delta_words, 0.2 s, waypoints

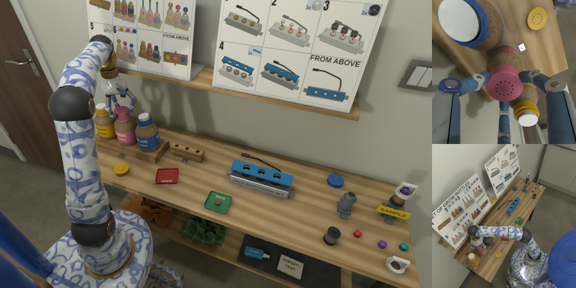R -371 559 834, 1 100 1, -99 1 -15, 50, tips 0 -33 146, 30 18 146, -27 16 146. Base. Camera 747, 0 66 75, 100 0 0

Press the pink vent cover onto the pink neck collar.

R down 16 tipaway 0 close 15t500531486i464477478m536480478 B500500500
